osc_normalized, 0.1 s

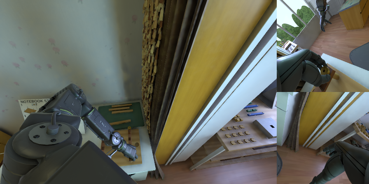R 222 -260 735, -9 -3 -100, 95 29 -10, 81, tips 13 -10 103, 18 89 104, 3 90 105, -11 90 102, -24 88 86. L 249 199 840, 1 0 -100, -29 96 0, 17, tips 14 -24 104, 20 -54 105, 5 -54 105, -8 -34 48, -18 -34 44. Base. Head 35 45. Camera 117 48 1598, 58 41 -70, 58 -81 0

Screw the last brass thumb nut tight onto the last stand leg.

[0.000, 0.000, 0.000, 0.000, 0.000, 0.000, -1.00, 0.000, 0.000, 0.000, 0.000, 0.000, 0.000, 0.000, 0.000, 0.000, 0.000, 0.000, 0.000, 0.000, 0.000, 0.000, -0.002, 0.000, -0.003, 0.004, 0.002, -0.284, 0.94, -0.007, 0.001, -0.003, -0.001, 0.007, -0.004, 0.000, 0.000, 0.000, 0.000, -0.006, -0.006, 0.000, 0.000, 0.000, 0.000, 0.000, 0.000, 0.000, 0.000]
